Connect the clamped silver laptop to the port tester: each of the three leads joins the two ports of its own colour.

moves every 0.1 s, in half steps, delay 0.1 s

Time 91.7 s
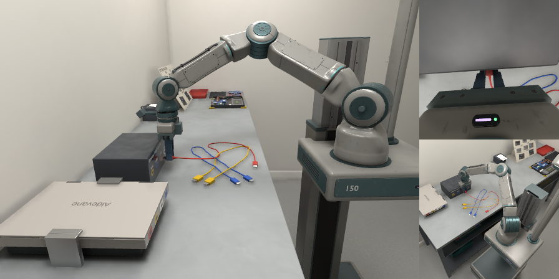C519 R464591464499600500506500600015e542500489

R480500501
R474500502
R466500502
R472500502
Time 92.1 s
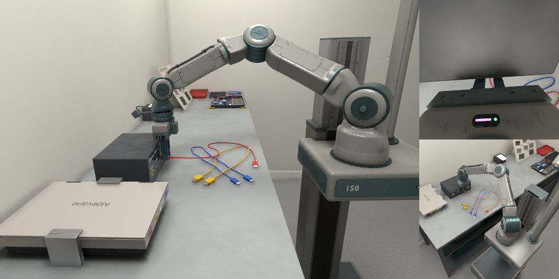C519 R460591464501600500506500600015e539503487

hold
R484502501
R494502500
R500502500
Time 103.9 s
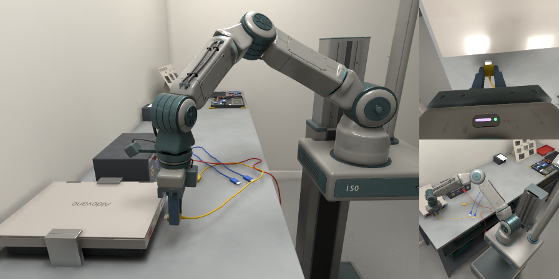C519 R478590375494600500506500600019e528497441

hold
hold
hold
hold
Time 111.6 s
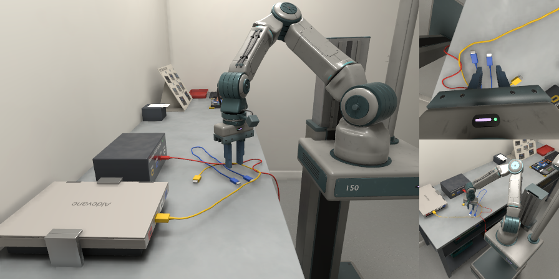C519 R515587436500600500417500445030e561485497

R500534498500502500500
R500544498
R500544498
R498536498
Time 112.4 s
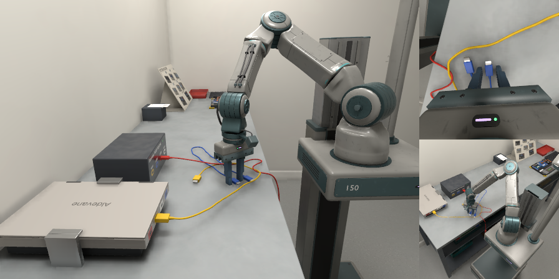C519 R515600436500600500416500446030e554491496

R500504500500500500469
hold
hold
hold
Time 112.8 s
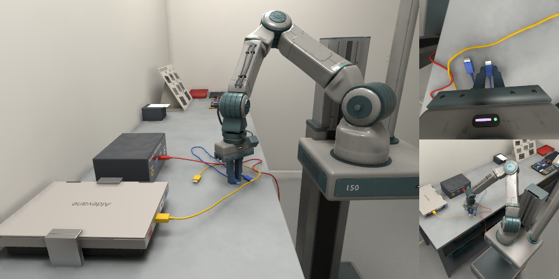C519 R515600436499600500416500446015e554491496

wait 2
R500492500
R498476500500502498500
R496452502500508500500
R488436503500518500500
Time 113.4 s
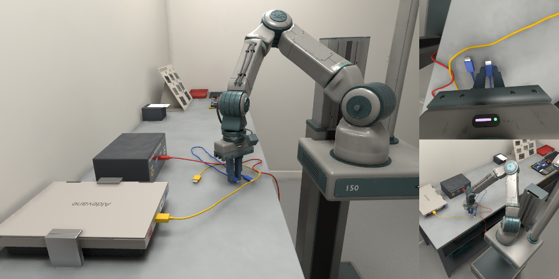C519 R515598436500600500416500446015e555490496

R471446510500542500500
R453468515500566498500
R445486516500580498500
R443494516500584500500
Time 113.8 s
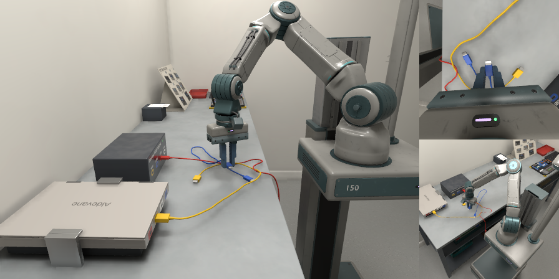C519 R507587438501600500402501482015e558484493

R443496516502584502500
R443496518502584500500
R443496518500586500500
R443498518500586500500
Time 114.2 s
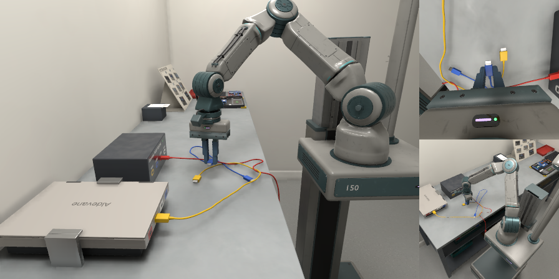C519 R496586441500600500407500537015e555483488

R443498518502586500500
R441498518502584500500
R443496518500584500500
R443498516500584500500e473522490
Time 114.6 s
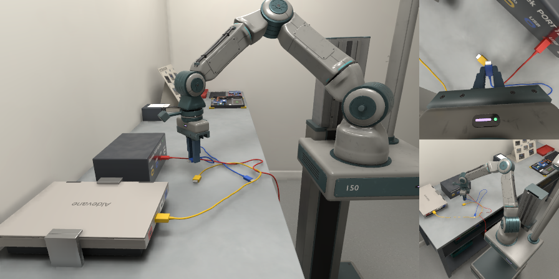C519 R483586445500600500448500586015e550484483

R445504514500574500500e470534498
R447514513500558500500e468544506
R455524509500532500500e468544506
R464532504500512500500e470538500
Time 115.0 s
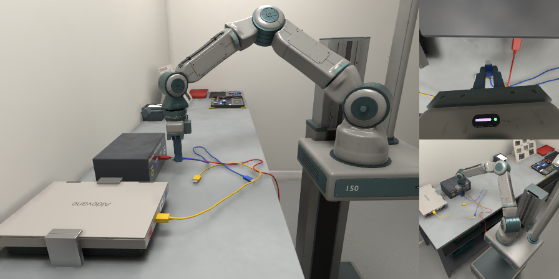C519 R470587449500600500504500600015e542493482

R472524502e478528495
R480510501e486516495
R490500501e494506498
Re498502500
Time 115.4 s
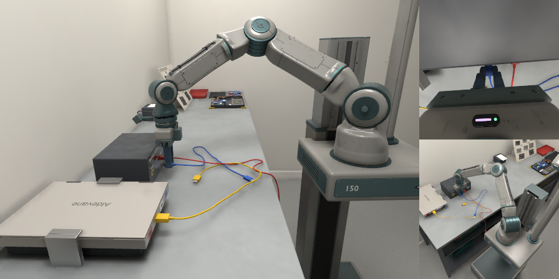C519 R465592449501600500506500600015e539497481

hold
hold
R500500500
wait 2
R496500500
R492498501
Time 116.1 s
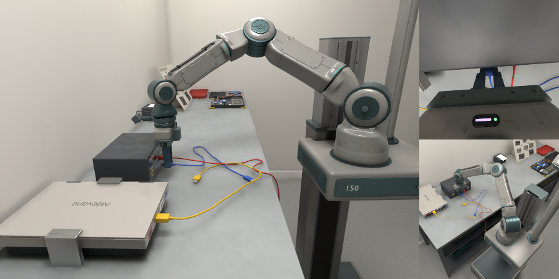C519 R464591449500600500506500600015e538497481

R488498501
R486500501e494516504
R484500501e492522507
R480500503e490522505
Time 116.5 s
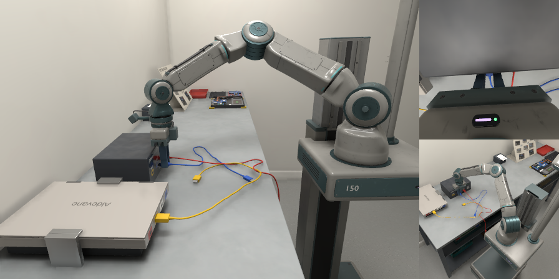C519 R461591450501600500506500600015e537500481

R474500502e486522497
R464500502
R466500502
R476500500
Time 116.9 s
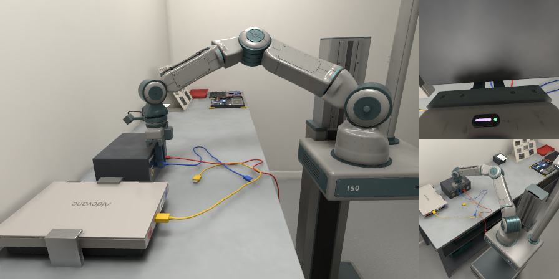C519 R459591450504600500506500600015e534505481

R486502501
R496502500
R500500500
R504500500
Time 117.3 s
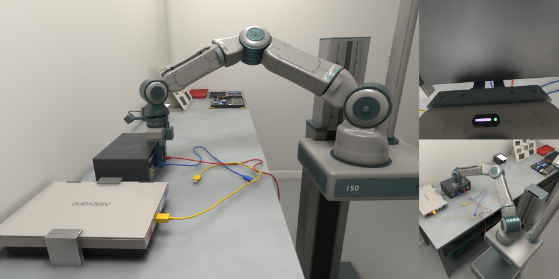C519 R459591450501600500506500600015e535504481

hold
hold
hold
R504500500500500500511
hold
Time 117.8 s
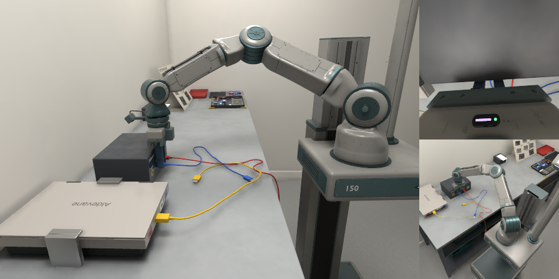C519 R459591450500600500506500600015e535503482

hold
hold
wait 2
R502486498
R504476498
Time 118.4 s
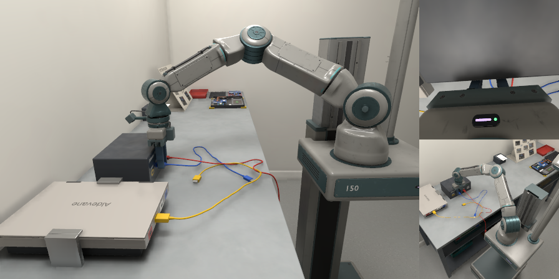C519 R459591450500600500506500600026e536503482

Re505476484
R502496502e502468468
Re501468460
Re501472460
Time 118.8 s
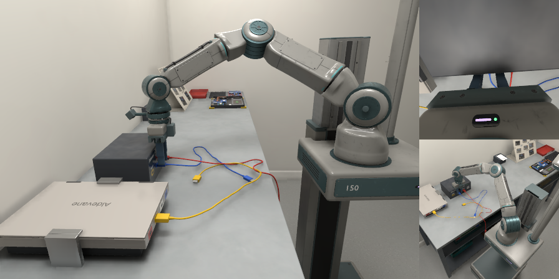C519 R460588450500600500506500600026e537498479

Re499474460
R506492498502498500503e504472468
R526470498502492500500e522468499
R550458495500476500500e540470535
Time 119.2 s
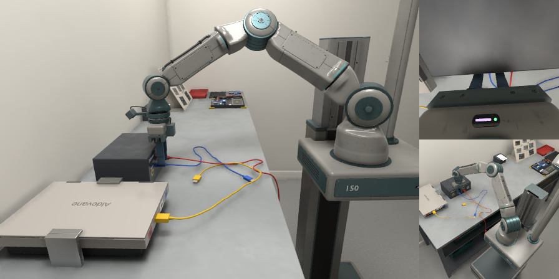C519 R460587450500600500505500600028e537491471

R569470492498450500500e546482561
R577488487500426500500e546484559
R581498485500416500500
R585500485500412500500
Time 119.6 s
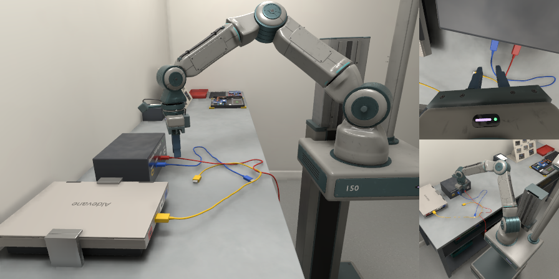C519 R474582448500600500471500596029e547486481

R585500485498412500500
R585500485498412500500
R585502485500412500500
R585502485500412500500
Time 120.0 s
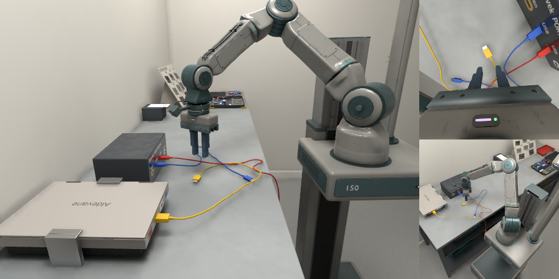C519 R492582445499600500418500557029e557482489

R583500485500412498500e541488523
R583500487500412498500e544468497
R581502485500414500500e548446469
R577504487500422500500e547442457
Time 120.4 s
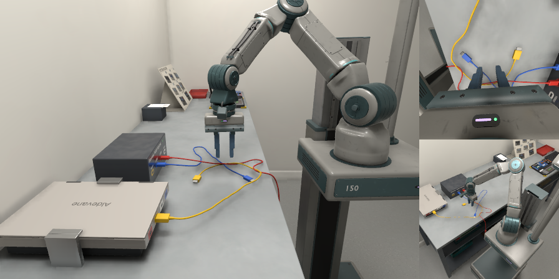C519 R510582442500600500400500493029e566478492

R565508490500434500500e534462470
R547514493498450498500e519482485
R526520496498470498500
R510518497500488500500
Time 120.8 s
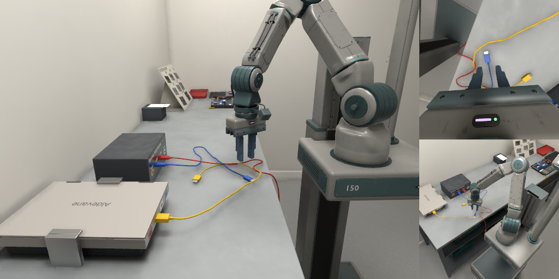C519 R525584439500600500416500446029e574469485

R504512498500496500500
hold
hold
R498510500
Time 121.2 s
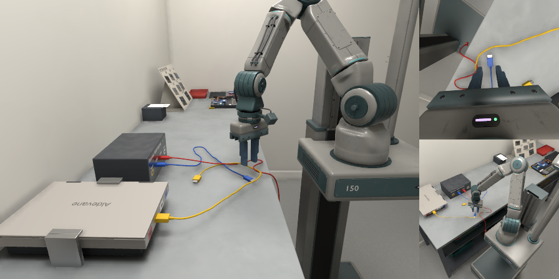C519 R526587439500600500419500441029e573469486

R498520500
R498534500
R498546500
R498544500
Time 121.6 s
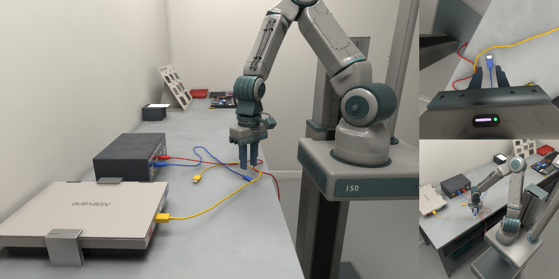C519 R526591439500600500419500441029e569471486

R498536500
R500528500
R500522500
hold
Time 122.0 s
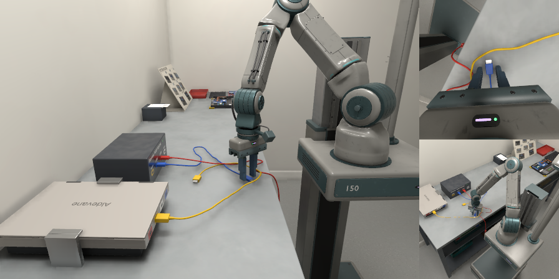C519 R525599439500600500419500441029e562476486

hold
R500504500500500500470
hold
R500504500
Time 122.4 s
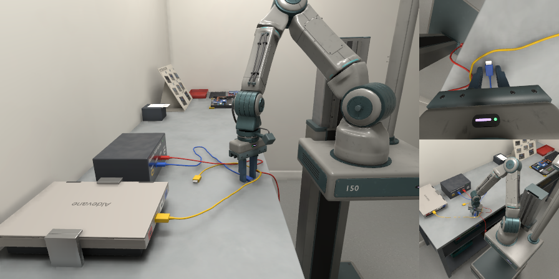C519 R525600439500600500419500441018e562476485

hold
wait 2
R500492500
R498476500
R496448498500506500500
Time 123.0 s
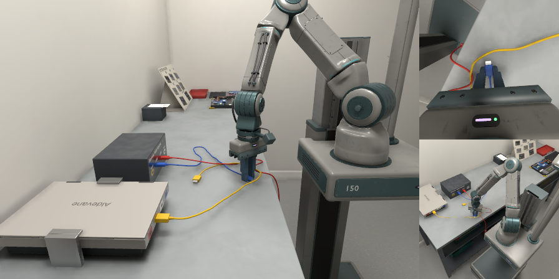C519 R525600439500600500419500441015e562476486

R493430492500516500500
R476440474500540500500e520468467
R459462459500566498500e487478449
R449482451502580498500
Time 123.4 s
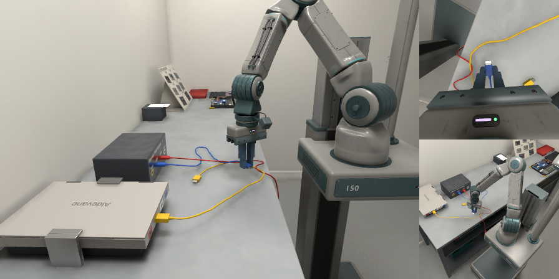C519 R522587436500600500408499460015e568469479

R447492448502586500500
R447496446500588500500
R445496446500588500500
R445498446502588500500
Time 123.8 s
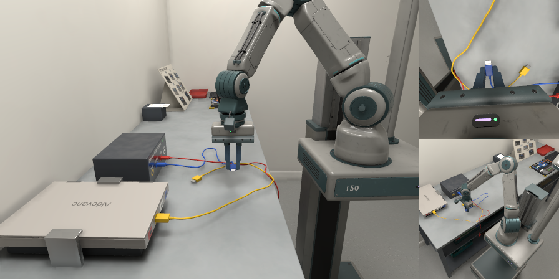C519 R512585425500600500401500516015e561469470

R447498446502588500500e456520463
R447496446500588500500e453530481
R445496448500588500500e453536485
R445496446500588500500e453538483
